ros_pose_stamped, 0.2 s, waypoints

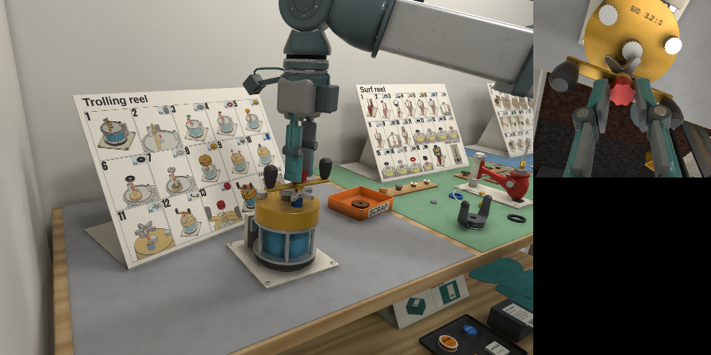R 537 -531 175, 0 0 -100, -90 -44 0, 24. Base. Camera 846 -104 336, -48 -82 -32, -87 50 3
pose: {position: {x: 0.5373, y: -0.5309, z: 0.1752}, orientation: {x: -0.848, y: 0.530, z: 0.001, w: 0.000}}
gripper: {position: 0.0244}
base: {forward: 0.0000, left: 0.0000, turn_left: 0.000}

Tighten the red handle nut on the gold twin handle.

pose: {position: {x: 0.5370, y: -0.5308, z: 0.1751}, orientation: {x: -0.847, y: 0.531, z: 0.001, w: 0.000}}
gripper: {position: 0.0147}
